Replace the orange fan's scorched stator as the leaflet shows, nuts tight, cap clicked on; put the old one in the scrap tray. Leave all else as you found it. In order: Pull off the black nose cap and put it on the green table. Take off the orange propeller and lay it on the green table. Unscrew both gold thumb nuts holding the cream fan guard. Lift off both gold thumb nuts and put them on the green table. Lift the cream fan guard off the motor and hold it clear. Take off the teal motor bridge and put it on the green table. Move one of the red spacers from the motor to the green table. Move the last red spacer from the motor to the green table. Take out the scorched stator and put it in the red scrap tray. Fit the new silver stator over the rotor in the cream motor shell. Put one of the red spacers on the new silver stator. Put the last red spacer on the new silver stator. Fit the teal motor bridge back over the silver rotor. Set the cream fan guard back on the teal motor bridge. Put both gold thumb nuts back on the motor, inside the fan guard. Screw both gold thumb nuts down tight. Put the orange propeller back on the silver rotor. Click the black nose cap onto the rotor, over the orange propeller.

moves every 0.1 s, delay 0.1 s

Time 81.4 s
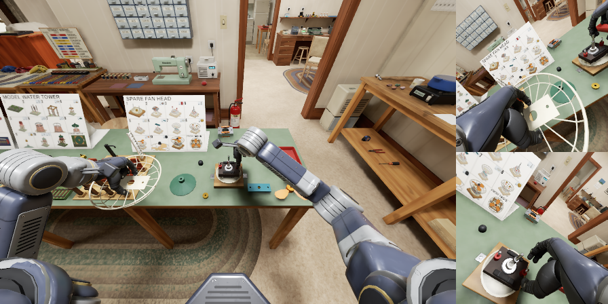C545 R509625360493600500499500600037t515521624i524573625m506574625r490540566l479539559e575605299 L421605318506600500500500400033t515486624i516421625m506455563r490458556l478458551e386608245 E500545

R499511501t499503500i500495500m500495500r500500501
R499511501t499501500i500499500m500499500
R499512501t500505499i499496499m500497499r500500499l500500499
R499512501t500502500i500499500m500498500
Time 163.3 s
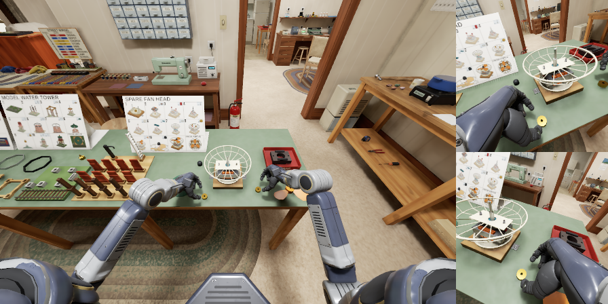C545 R537639340458591500499500600025t515519624i515572625m506544574r490540566l479539560e573634251 L470639331542591501501500400022t515479624i515428625m506457574r490460566l478461559e406626246 E500545

R498503501t500505500i500497500r500500499 L499503501
R493510500500500501500t500499501i500503501m500500501r500500501l500500501 L504511501
R488518500 L509518501
R490519500 L508519500
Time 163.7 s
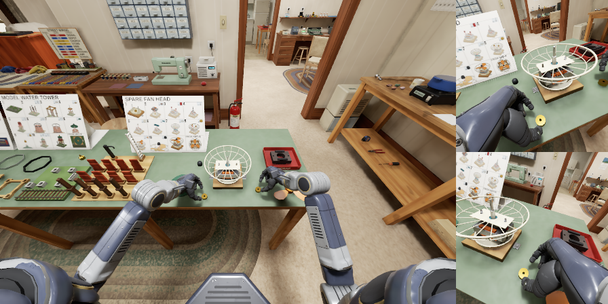C545 R536641340458591500500500600020t516522624i515571625m506543574r490540566l479540559e571635249 L470641331542591501501500400023t515480624i515427625m506457575r490460566l478461559e407627245 E500545

R494516501 L504517500
R497513501r500500499 L501514501500501500500
R499512501 L499512501
R499508501 L498508501
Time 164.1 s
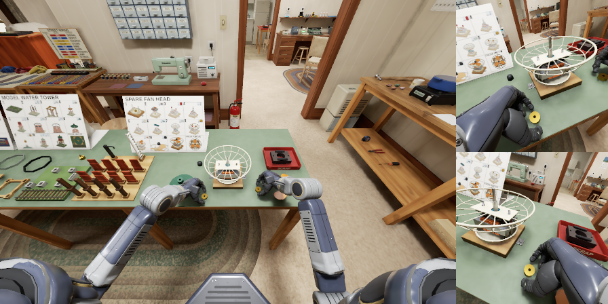C545 R533649340457591500499499600023t515520625i516573626m506543575r490540566l479539560e565636245 L473649331542591500500500400023t515480624i515427625m506457575r490460566l478461559e409628243 E500545

hold
L499502501
R499501502
Rt500506500i500494500 Lt500497500i500504500
Rt500507500 Lt500496500
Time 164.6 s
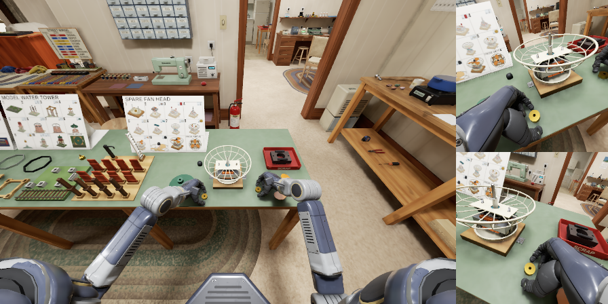C545 R533650340458591500499499600023t515520625i516573626m506543575r490540566l479539560e563637245 L473650331542591500500500400023t515480624i515427625m506457575r490460566l478461559e409628242 E500545

Rt499507499i499493499 Lt500496500i500505500
Rt500506499i500493499 Lt500496500i500505500
Rt500505500i500494500 Li500505500
Rt500499500i500499500 Lt500497500i500505500
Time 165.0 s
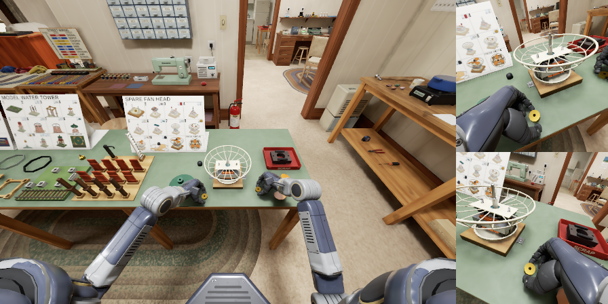C545 R533650340458591500499499600013t515527624i515566625m506543575r490540566l479539560e564637245 L473650331542591500500500400017t515476624i515431625m506457575r490460566l478461559e409628242 E500545

Rt500504499i500496499m500500499l500500499 Lt500497500i500505500
Rt501510497i502490497m500500497r500500497l500500497 Lt500497500i500505500
Rt501514496i502487496l501500497 Lt500499500i500501500
Rm500500497r500500497 Lt500496499i501506498m500500499r500500499
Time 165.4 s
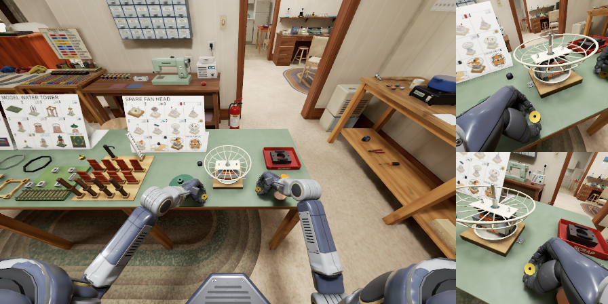C545 R533650340458591500499499600011t515528624i515564625m506543574r490540566l478539559e564637245 L473650331542591500500500400011t515473624i515436626m506457575r490460566l478461559e409628242 E500545

Rt501514496i501486496m500500497r500500497l501501498 Lt501490498i502511497m500500497r500500497l501500498
Ri502486496m500500497l501500498 Lt501486496i502514495
R499498501m500500497r500500497l500500498 L499499501i502513496m500500497r500500497l501499497
R499487501t502514496m500500497r500500497l500500498 L499488501t501485496i502514496m500500497r500500497
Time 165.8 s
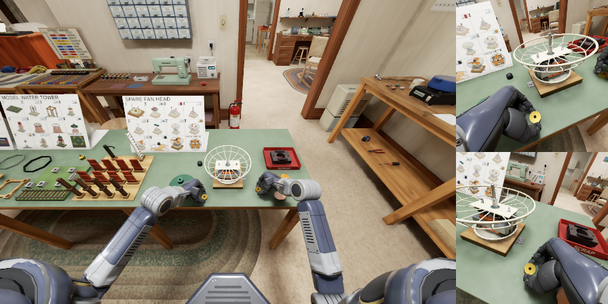C545 R533650340458591500500499600009t515529624i515563625m506544570r490540561l479540555e564637245 L473650331542591500500500400010t515472624i516438625m506456572r490460564l479461558e409628242 E500545

R499475502e521495512 L499475502m500500497r500500497l500500498
R499469502m500500497r500501497l500501498 L499468501m500500497r500500497l500500498
R499466501499500500500 L499465501
R498460501m500500497l500501498 L499460501m500500497r500499497l500499498e490489532
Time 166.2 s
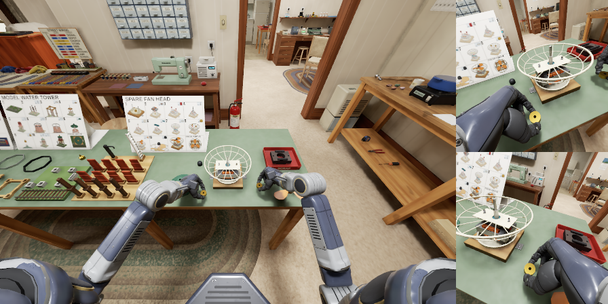C545 R533642340458591500500499600009t515530624i516563625m506544567r490540559l479540553e571635250 L473642331542591500500500400009t515471624i515438626m506456569r490460561l479460555e409628247 E500545

R497456502 L500457503e486483540
R492461507m500501498r499501499l500501499 L503463509m500500497r500499497l500499498e488480544
R485470513 L508471518e494478546
R475483521 L515484530m500499497r500499498l500499498e502479547
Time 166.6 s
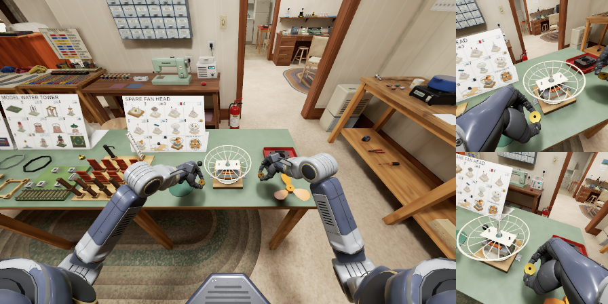C545 R532622341458591500500500600009t515530624i516563625m506544563r490541556l478541551e583627265 L474622333542591500500500400009t515471624i515438626m507456566r490459558l478459553e403621263 E500545

R466494528t503514496r500502500 L520494539e509481545
R461499531 L522499543e514482542
R462500530 L522501543e516483537
R470504524 L517505534e515488526
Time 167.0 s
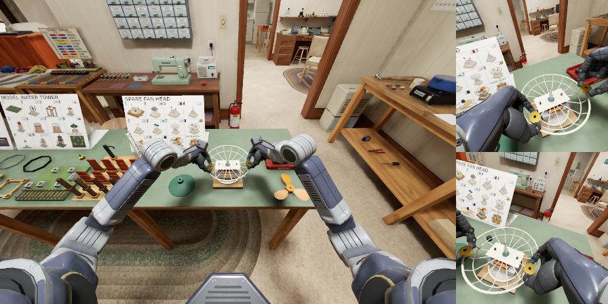C545 R520617350458591499499501600009t515530624i516563625m506545562r490543556l478542551e582619281 L481617345542591500500500400010t515471624i515438626m507455563r490458556l478458551e405612282 E500545

R480508517 L511509523
R489512509 L504512512
R496513503 L500514505
R499510500 L499510502
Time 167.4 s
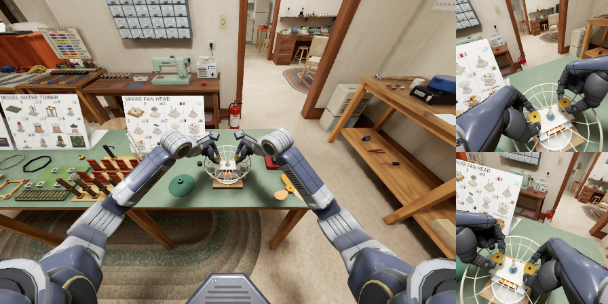C545 R509619358458591499499501600009t516530624i516563625m506545562r490543556l478542551e578616288 L488619358542591499500500400010t515471624i515438626m507455563r490458556l478458551e410610288 E500545

hold
L498502501
hold
hold
hold
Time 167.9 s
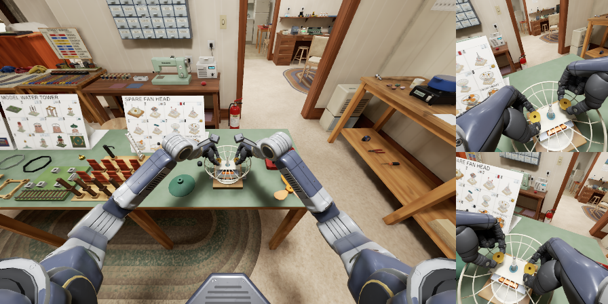C545 R509622359458591500500500600009t516530624i516563625m506545562r490543556l478542551e577618286 L488622358542591500500500400010t515471624i515438626m507455563r490458556l478458551e410611287 E500545

R499504501 L499504502t503486496r499499500
R499507502 L499507503
R499508502 L499508503
R499507501 L499507502
R499506501 L499507501
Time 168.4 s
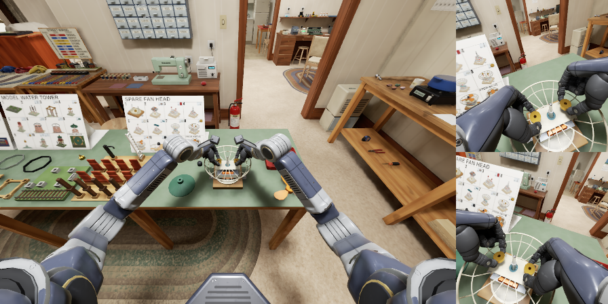C545 R509624359458591500499500600009t516530624i516563625m506545562r490543556l478542551e577618285 L488624359542591500500500400010t516471624i515438626m507455563r490457556l478458551e410612287 E500545

R499505501 L499506501
R499504501
hold
hold
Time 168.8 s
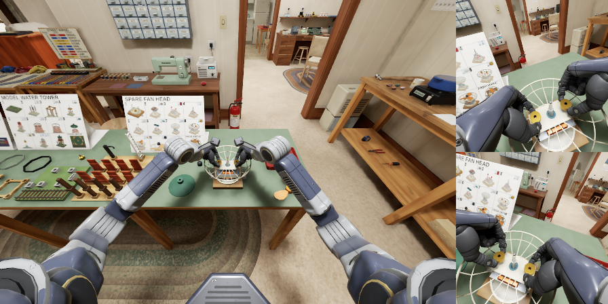C545 R509626359458591500500500600009t515529624i516563625m506545562r490543556l478542551e577619284 L488626359542591500500500400010t516472624i515438626m507455563r490457556l478458551e411613286 E500545

Rt501510498i501489497 L499502501t501489497i502510497
Rt500503499i500496499 Lt500496499i500504499
Rt500499500i500501500 Lt500501500i500499500
Rt500498500i500502500 Lt500502500i499498500
Rt500497500i500503500 Lt500503500i500497500
Rt500497500i500503500 Lt500504500i500496500
Ri500503500m500500501 Li500495500m500501505r500500503l500502504
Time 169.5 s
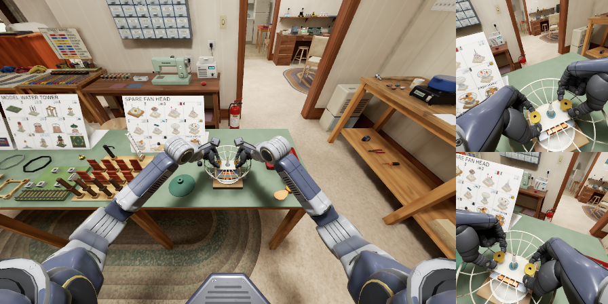C545 R509626359458591500500500600014t515526624i515566626m506545562r490543556l478542551e577619284 L488626359542591500500500400015t516475624i515435626m507455563r490457556l478458551e411613286 E500545

Rm500499505r500500503l500500503 Lt499500500m500501504r500501504l500501503
R498501500m500498507r500498506l501498505 L498501500m500500506r500502507l501502505
R493501494i500501500m500499507r500496505l501497504 L493501492499499500500m500500504r500501504l500500503
R489502487m500500505r500498505l501498504 L489501485m500499504r500499503l500500503
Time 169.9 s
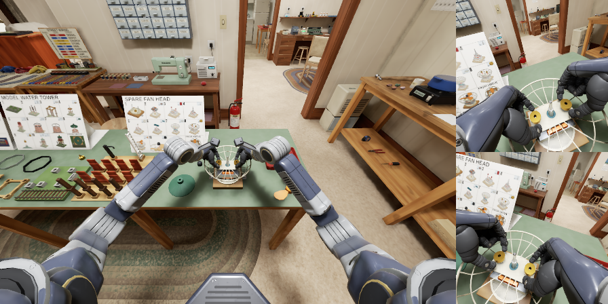C545 R509626358458591500500500600016t515525624i515569626m506543568r490542561l478540555e577619284 L488626358542591500500500400018t515476624i515430626m507456568r490459562l478460555e411613286 E500545

R496501486m500501504r500499503l500499504 L497501485m500500502r500500502l500500502e497504493
R508501489i500497499m500500502l500500502 L510502488i500504499m500500502r500500502e503501502
R518502494i500492499m500500502r500500502l500500501 L519502493i501507499m500500502l501500501e509499509
R522501500i499486498 L523502498i502511498r500501501l501500501e511497513
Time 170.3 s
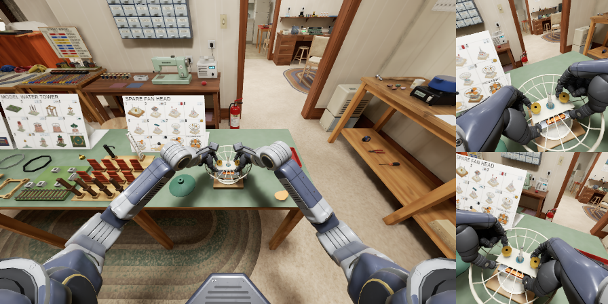C545 R509626353457590500499500600023t515525624i516582626m506543573r490540564l478539558e578622280 L488626353542591501502500400022t515476624i513421626m507456572r490459564l478460558e410615282 E500545

R514501516i499481498 L517502513i503516498m500500502r500501501e510492517
R499501530i501482497 L503502528i503519498l500501501e506488518
R488501529i500495499 L488501529i501508499r500500501e500490511
R482502519i500503501l500500501 L481502519i500498501
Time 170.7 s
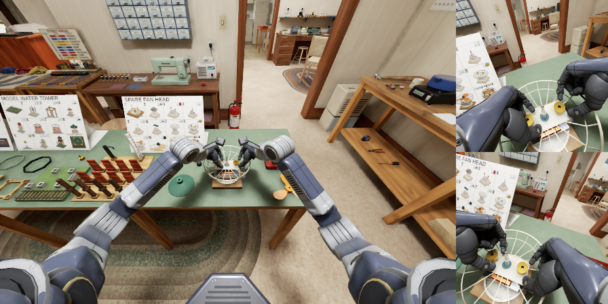C545 R511626362457590499499500600014t515524624i515563624m507543574r490540566l478539559e577619284 L491626361542591500501499400015t515476624i516436624m507456574r490460565l478461559e412612289 E500545

R479501509i500506501 L478502510i499495501
R478503501t509509500i500504501 L477501504t494492499l501500500
R485504486t512514500l501500500e502508490 L484501488t493488498
R498503473t509516499 L498502473t496488498i500499500
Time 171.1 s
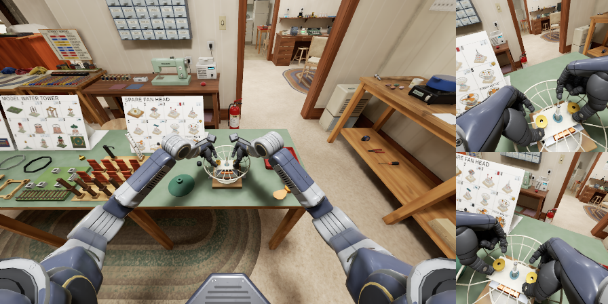C545 R504626363458591499499500600023t513519625i515569625m507543574r490540566l478539560e574617289 L484626363542591500501500400021t515480625i515432625m507456574r490460566l479461559e409611287 E500545

R510501473t502504500 L511501473t500497499
R516500483t498498500 L516500483t501501500
R520502494 L520502492t501503501e508498509
R523502502i499489498 L524502499i502508500e509495514
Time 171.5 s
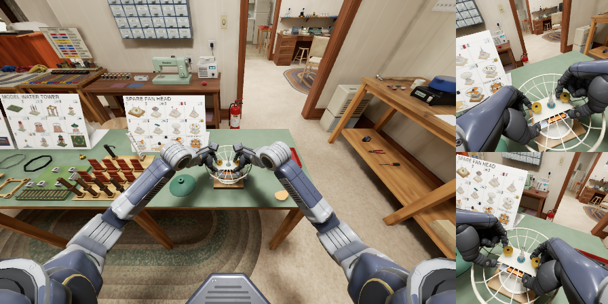C545 R509626353457590500498499600021t517526624i517581627m507543574r490540566l479539559e578622281 L488626353542591501503500400020t514474624i513422626m507456574r490460566l479461559e411615282 E500545

R517501517t499499500i498483498 L518502514i503513499e509491518
R502501530i499482497 L505502528i503517499e506488518
R487501529i499494499 L488501529i501507499e501490511
R480501519i500502500 L480502519i499499500e496495502
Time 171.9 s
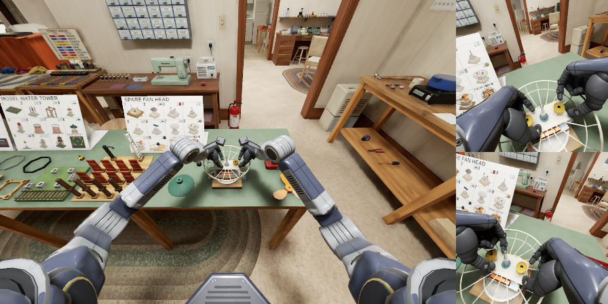C545 R512626362457590500499500600015t515524624i515565624m507543574r490540566l479539559e577619284 L491626361542591500501499400016t515476624i516434625m507456574r490460566l479461559e411612289 E500545

R478501509i500504501 L478502510
R477503501t509508500 L477501503t495492499
R485504485t513514500 L484501488t493488498i500498500
R498503472t510516499 L497502473t496487498
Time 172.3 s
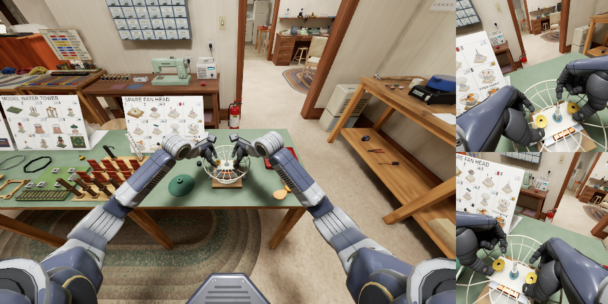C545 R504626363458591499499500600024t513517625i515569625m507543574r490540566l479539559e575616290 L484626363542591500501500400021t516480625i515432625m507456574r490460566l479461559e409611287 E500545

R510501473t503505499e510515475 L510502473t500497499
R516500483t498499500 L517500483t501502500e505502502
R519502494 L521501493t501503501e508497510
R523502502t498498501i499489499 L524502499i502509500e511496514
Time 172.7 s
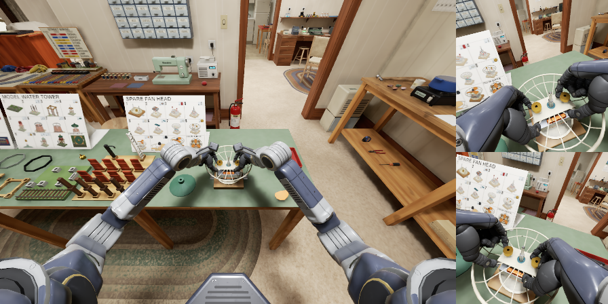C545 R509626352457590500498499600021t517526624i517581627m507543574r490540566l479539559e579622281 L488626353542591501503500400021t514474624i513421626m507456574r490460566l479461559e411615282 E500545

R518502518i497483498 L517502514i503514499e509492517
R502501531t499499500i499481497 L504502528i503518499e505488518
R487500529i500494499 L488501529i501507499
R480502518i500502501 L480502519i499499500
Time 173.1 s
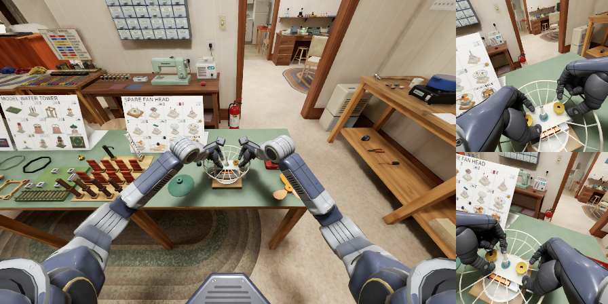C545 R512626360457590500499500600015t515525625i515566625m507543574r490540566l479539559e578619284 L492626360542591500501500400016t514476625i516433625m507456574r490460566l479461559e411612289 E500545

R478501508i500504501 L477501510i499496500
R477503501t509508500i500503500 L477501503t494493498
R485504485t513514500 L484502488t494488498
R498504472t511516499i500501500 L497502473t496488498e496510485
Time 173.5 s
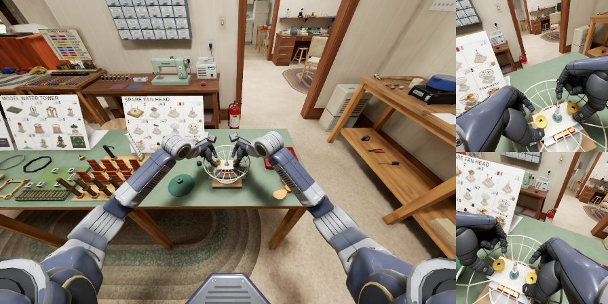C545 R504626363458591499499500600023t512517625i515568625m507543574r490540566l479539559e575616290 L484626363542591500501500400021t515480625i515431625m507456574r490460566l479461559e410612287 E500545

R510501473t503505500 L510501473t500497500
R516500483t498499500 L517500483t501501500
R519502494t497497500 L521502493
R523501503i499489499e511501490 L524503499i502508500
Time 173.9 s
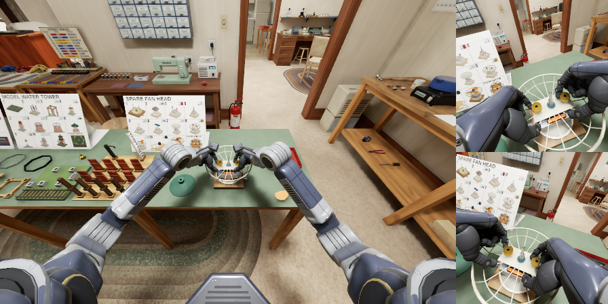C545 R509626352457590500498499600021t517526624i518581627m507543574r490540566l479539559e578622280 L488626353542591501503500400020t515474624i513422626m507456574r490460566l479461559e411615282 E500545

R518501518i497483498e509493505 L518502514i502514500
R502501530i499482498e502487518 L504502528t500501501i503517499
R487501529i499494499 L488501529i501507499
R480502518i500502500 L480502519i500499500
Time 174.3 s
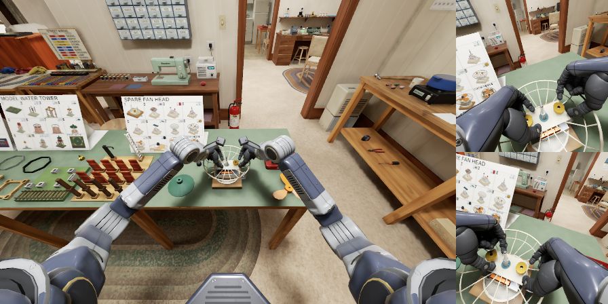C545 R512626360457590500499500600015t516525624i515567625m507543574r490540566l479539559e578619284 L492626360542591500501499400016t515475624i515433626m507456574r490460566l479461559e412612289 E500545

R478501508 L477502509i499497500
R477503501t509508501i500503501 L477501503t494493498i499497500
R485504486t512513500 L484502488t493489498e492505488
R498503472t509516499i500501500 L497502473t496488497e495509485
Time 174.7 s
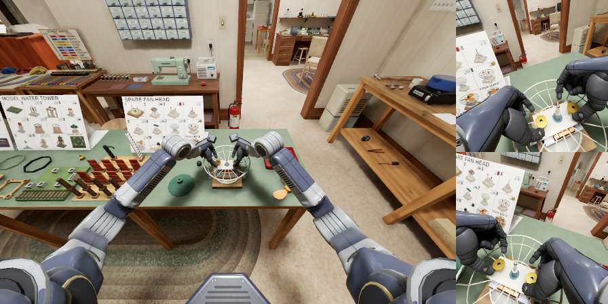C545 R505626363458591499499500600023t513518625i515569626m507543574r490540566l479539559e575616289 L484626363542591500501500400021t515480625i515431625m507456574r490460566l479461559e410612287 E500545

R510501473t502505500 L510501473t500497499e502508492
R516500483t498499500 L517500483t501501500e507504502
R519502494t497497500 L521502493t501503501i501502500e510500509
R523502503i499488499 L525502499t501502501i502507500e512497513
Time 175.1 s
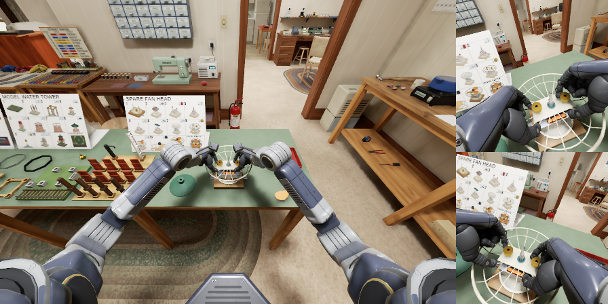C545 R509626352457590500498499600021t516526624i517581627m507543574r490540566l479539559e578622280 L488626353542591501503500400020t514474624i513422626m507456574r490460566l479461559e411615282 E500545

R516501517i498483498 L518502514i503513499e509492517
R501501530i499482497 L503502529i503517498e505488518
R487501529t500499500i500494499 L487501529i500506499e500490511
R482502519i500502500 L482502519i499499500e497495503
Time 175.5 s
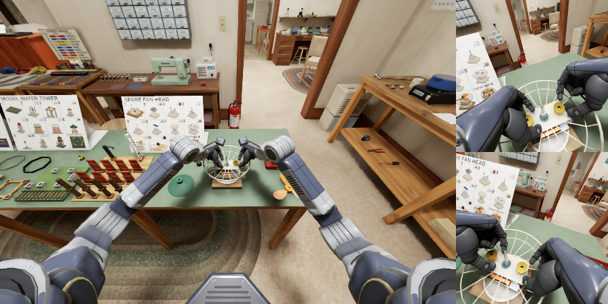C545 R511626362457590499499500600014t515525624i515565624m507543574r490540566l479539559e577619284 L491626361542591500501499400016t515476624i516434625m507456574r490460566l479461559e412612289 E500545

R487501509i500504501 L487502510i499497501
Rt509508500 Lt494493499
Rt511511500 Lt493490498
Rt513514500 Lt492489498
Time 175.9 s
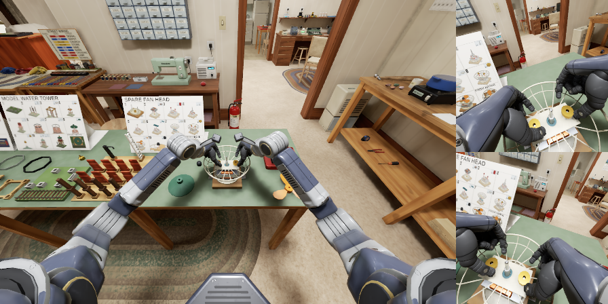C545 R509626365458591499499500600025t507515624i515568625m507543574r490540566l479539559e576617289 L489626364542591499500499400024t520483625i515431626m507456574r490460566l479461559e411611289 E500545

Rt514516499i500501500 Lt491487498
Rt516518499 Lt490485498
Rt516521498 L492501506t489484497
Rt516523497 Lt489483497
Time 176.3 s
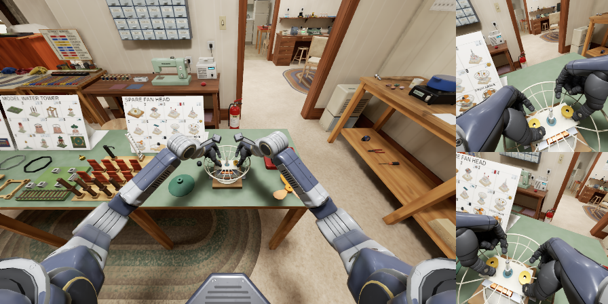C545 R509626364458591499499501600028t511513625i515569625m507543574r490540566l479539559e576617289 L489626364543590499500499400024t519482626i515431626m507456574r490460566l479461559e411611290 E500545

Rt513526496 Lt489482496
R495501506t508528495 L489502507t489481495
R490501506t501524495 L482502507t489479495
R488502499t498513497 L480501502t491477494
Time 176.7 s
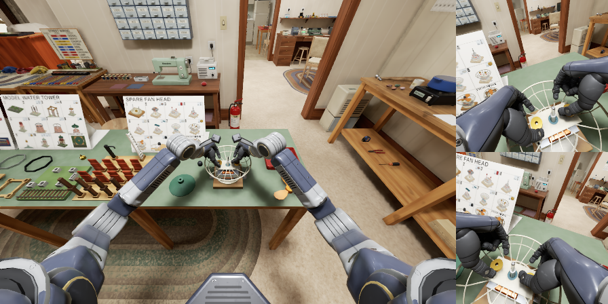C545 R507626365458591500499500600007t527535622i515569625m507543574r490540566l479539559e576617289 L488626363542591499500499400025t512483625i515431626m507456574r490460566l479461559e412611289 E500545

R494502480t492493502 L492502483t499481495
R503501467t490485503e508515476 L504501468t505504502
R511499473t492485503 L511500473t507512504
R514500486t496491501 L515501486t506512504
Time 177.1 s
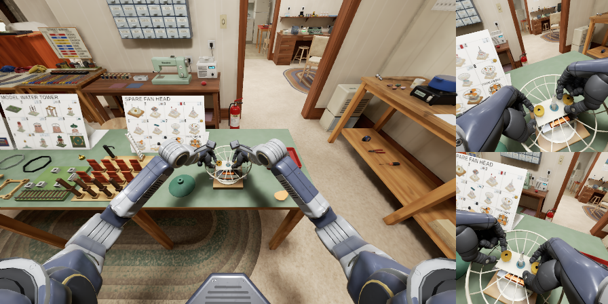C545 R506626355457590500500500600012t518530623i515572626m507543574r490540566l479539559e576620284 L485626355542591501501500400009t510466622i514428626m507456574r490460566l479461559e409615282 E500545

R519502497t498496501i499492499 L521503494t503507501e508497511
R521502504i499486499 L524503501i502511499
R513502519i499482498 L515502517i503516498
R498501531i500483498 L499501530i503517498
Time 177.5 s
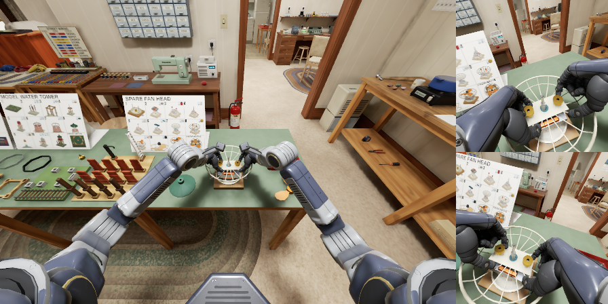C545 R513626354457590500499500600019t515524625i515574626m507543574r490540566l479539559e579622279 L493626354542591500501499400019t515475624i514425626m507456574r490460566l479461559e412614284 E500545

R485501528i500496499 L485502528i501504499
R480502517i500503501 L480503518i499498501
R478502507i500505501 L477502509t498497500i499496501
R479503498t510510500 L478501501t493492499e491501492
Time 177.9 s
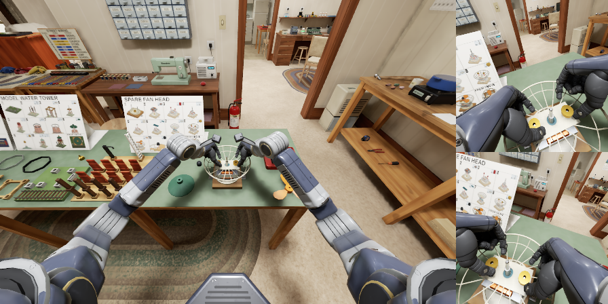C545 R508626364458591499499501600026t506514624i515567625m507543574r490540566l479539559e576617288 L488626363542591499500499400025t521484625i515433625m507456574r490460566l479461559e411612289 E500545

R488504483t512516499e503510487 L487501484t493487499e492506487
R501503471t508515498 L501502471t496489499i500499500e497510486
R512500474t501503500 L512501475t500498500
R517500486t498498501 L517501485t502502500
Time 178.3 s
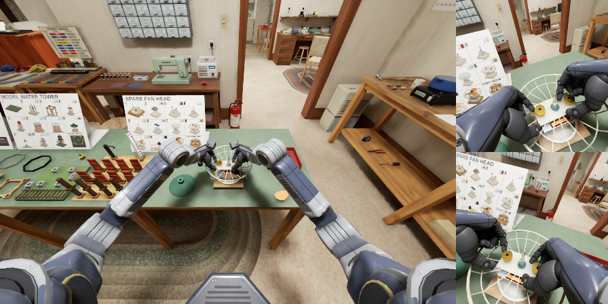C545 R506626356458591500499500600014t518527624i515569626m507543574r490540566l479539559e577620284 L485626356543590500501500400015t513473624i515431625m507456574r490460566l479461559e410614282 E500545

R521502496t497496501 L522502493
R523501505i498488498 L523503502i502510499
R514501521i498482498 L515502518i503516499
R498501531i499483497 L500501530i503517498
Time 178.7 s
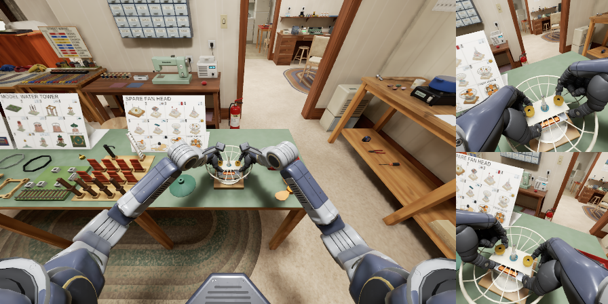C545 R514626355457590500499500600019t516525625i515574626m507543574r490540566l479539559e579622279 L493626354542591500501499400020t515475624i514425626m507456574r490460566l479461559e413615284 E500545

R485501527i500497499 L486502527i501505499
R480502516i500503501 L480503517i499498500e494494502
R478502507 L477501509i499496501
R479504499t509510500i500503501 L477501501t493493499
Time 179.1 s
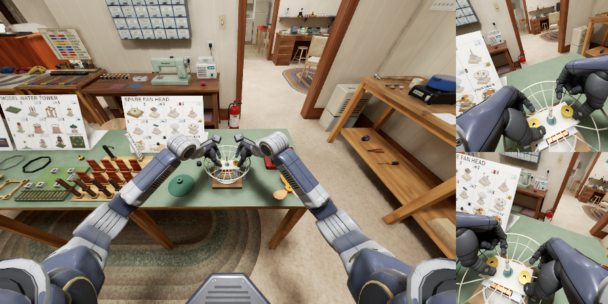C545 R508626364458591499499501600027t507514625i515567625m507543574r490540566l479539559e576617288 L488626363542591499500499400024t521484625i515433625m507456574r490460566l479461559e411612289 E500545

R488504483t511516499e503509487 L486502484t492488498
R501503471t506514498 L501502471t495488498i500499500
R512500475t501503499 L512500474t500498500
R516500486t498498500 L517501485t502502501
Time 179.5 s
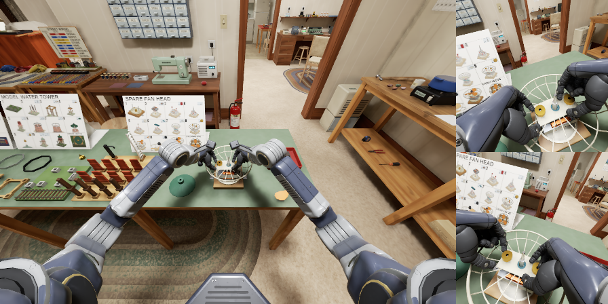C545 R507626355458591500500500600014t518528624i515570626m507543574r490540566l479539559e577620284 L486626355542591500501500400015t513473624i515429626m507456574r490460566l479461559e410615282 E500545

R520502496t497496501i499494499 L522502494i501505500
R522501505i498488498 L524503501i502510499
R514501520i498482497 L515503517i503516499e507490518
R498501531i500484497 L500502529i503516498e502486517
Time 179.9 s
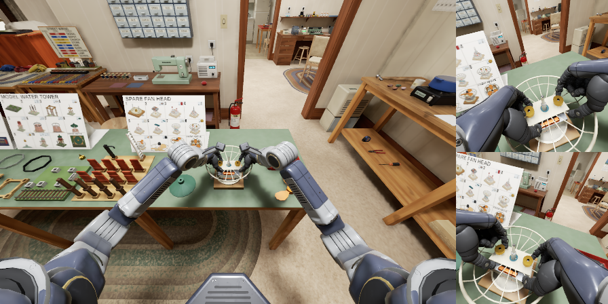C545 R513626355457590500499500600019t515524625i515574626m507543574r490540566l479539559e579622278 L493626354542591500501500400020t515476625i514425626m507456574r490460566l479461559e413615284 E500545

R485501528i500497500 L485501528i501504500e498490510
R480502516i500503501 L480502517i499498500e496496502
R478502507 L477502508i499496500
R478503499t510510499 L478501501t493492498i499497500
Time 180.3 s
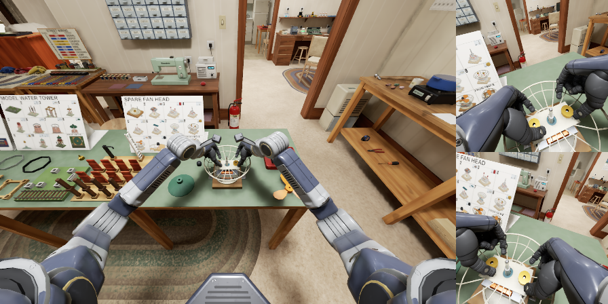C545 R508626364458591499499501600027t506514625i515568625m507543574r490540566l479539559e576617288 L488627363542591499500499400024t522484626i515433625m507456574r490460566l479461559e411611289 E500545

R488504483t512516499i500501500 L486501485t492488498
R501503471t508515498e508516475 L500502471t495488498
R512501474t501503500 L512501474t500498500
R517500485t498498500 L518501485t501502500
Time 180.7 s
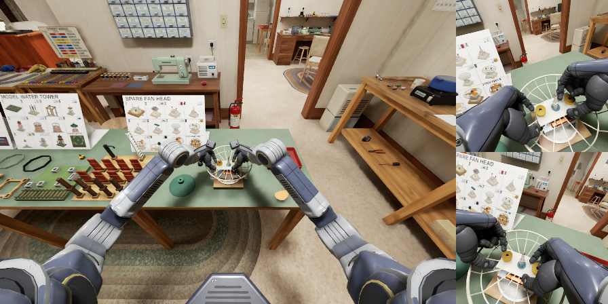C545 R506626356458591500499500600014t518527624i515569625m507543574r490540566l479539559e577620284 L485626356542591500501500400015t513474624i515431625m507456574r490459566l479461559e410615281 E500545

R520502496t497496501 L522502493t502503501i501503500
R522502506i498487499 L524503501i502509499
R514502521i498482498 L516503517i503515499e507489518
R499501531t499500500i499482498 L501502529i503516499e502486517
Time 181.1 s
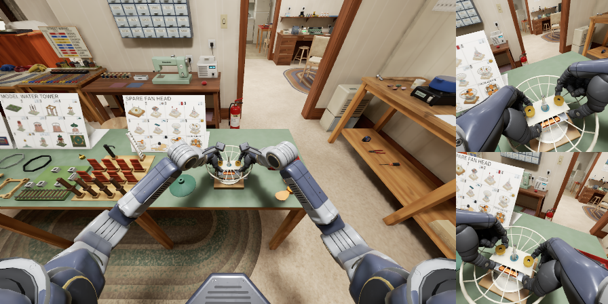C545 R514627355457591500499500600019t516524624i515574626m507543574r490540566l479539559e580622279 L493626354542591500501500400020t515476625i514425626m507456574r490460566l479461559e413615284 E500545

R486501527i500497499 L486501528i500504500e498490509
R480502516i500503500 L480502517i499498500e496496501
R478502507 L477501508e493500496
R478503498t510509500i500503501 L478501500t494492498e492503492
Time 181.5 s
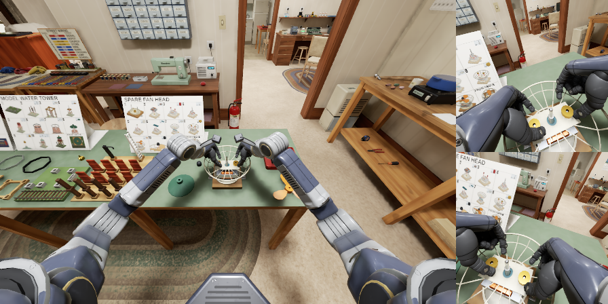C545 R508626364458591499499501600025t505516624i515567625m507543574r490540566l479539559e577617288 L488627363542591499500499400025t521484626i515432625m507456574r490460566l479461559e411611289 E500545

R485504481t516513500 L486502484t494488498e494508486
R495504470t519516500 L499503472t495487497e499511485
R509501475t505506500 L510501475t499497499e504508493
R517500486t498499501 L518502484t501501500e508503503
